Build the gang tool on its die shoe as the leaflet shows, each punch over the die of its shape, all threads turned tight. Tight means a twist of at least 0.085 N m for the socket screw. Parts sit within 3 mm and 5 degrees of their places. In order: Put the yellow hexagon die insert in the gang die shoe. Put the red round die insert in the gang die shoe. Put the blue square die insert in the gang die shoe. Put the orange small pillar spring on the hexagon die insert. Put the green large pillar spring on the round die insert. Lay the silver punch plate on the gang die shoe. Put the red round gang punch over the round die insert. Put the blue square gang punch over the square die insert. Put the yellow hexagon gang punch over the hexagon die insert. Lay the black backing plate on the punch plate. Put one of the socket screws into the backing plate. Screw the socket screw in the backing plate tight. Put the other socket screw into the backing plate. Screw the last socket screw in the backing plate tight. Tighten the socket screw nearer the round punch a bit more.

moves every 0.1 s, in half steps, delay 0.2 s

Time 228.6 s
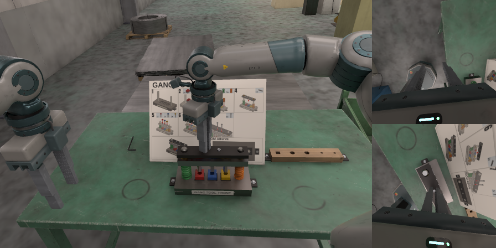C533 R504623398500600499567501574008e586551375 L424604344500600500509500600057e391552267

R502498501502624501500e485464474
R501498503500626500500
R501498503502628501500
R503498503502630501500
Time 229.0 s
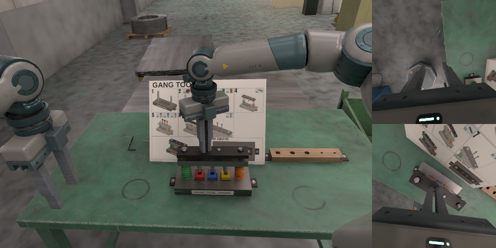C533 R504623398499600500599501515007e585545371 L424604344500600500509500600057e392552267

R503498503503630499500
R504498501503628499500
R505498504503628499500e468462463
R505498504503628499500
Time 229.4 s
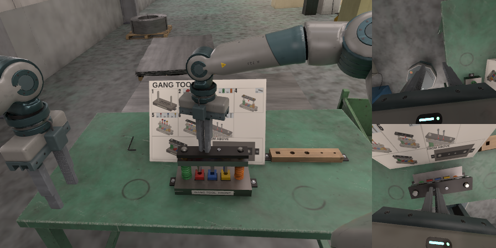C533 R504623398500600500582500443008e582539366 L424604344500600500509500600057e392552268

R508498502501628498500
R508498502501628498500
R508498501501606498500
R508498501501566498500
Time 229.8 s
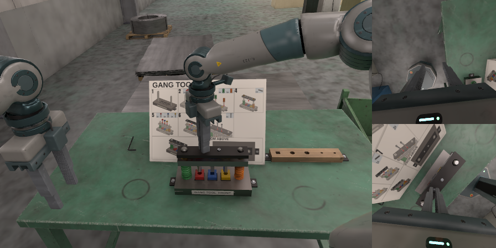C533 R503623398500600500521500402008e577533360 L424604344500600500509500600057e392552268

R506498500501530498500
hold
hold
hold
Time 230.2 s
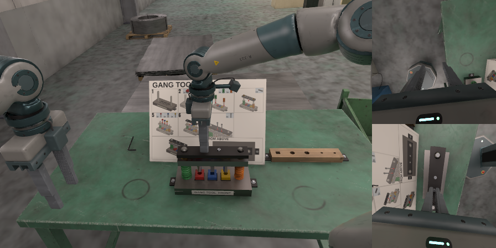C533 R504623399500600500483500401008e575531357 L424604344500600500509500600057e392552268

R503498499500500500500
hold
hold
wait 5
R503498499500500500513
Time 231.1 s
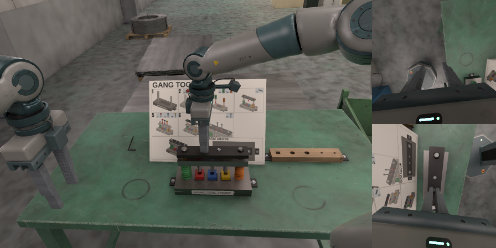C533 R504623399500600500483500402008e575531357 L424604344500600500509500600057e392552268

hold
hold
R505488497
R509472499502500501505
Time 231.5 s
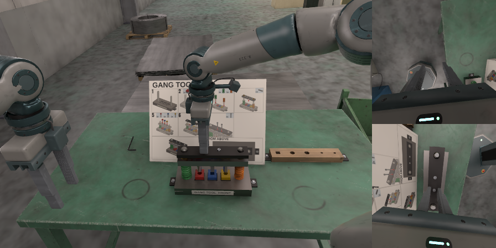C533 R504623399500600500483500402021e574531357 L424604344500600500509500600057e392552268

R519450500
R533430502500498500509
R557418505
R579416508500496500511
